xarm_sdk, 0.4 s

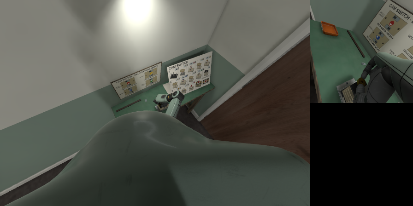R 505 -155 71, 3 1 -100, 62 78 3, 9, tips 23 37 128, 24 75 130, 8 54 76, -13 52 68. Camera 92 -14 965, 44 -10 -89, -22 -98 0
arm.set_servo_cartesian([504.7, -154.8, 71.3, 178.4, 0.9, 141.3])
arm.set_gripper_position(63)
arm.move_thumb(22.7, 36.6, 128.0)
arm.move_index(23.8, 74.6, 130.4)
arm.move_middle(8.3, 54.0, 75.8)
arm.move_ring(-13.3, 51.5, 67.7)

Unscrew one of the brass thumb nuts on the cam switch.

arm.set_servo_cartesian([503.8, -153.6, 71.6, 178.4, 0.1, 164.4])
arm.set_gripper_position(0)
arm.move_thumb(22.5, 41.2, 126.5)
arm.move_index(24.7, 69.1, 127.9)
arm.move_middle(8.3, 53.5, 76.5)
arm.move_ring(-13.3, 50.7, 68.1)
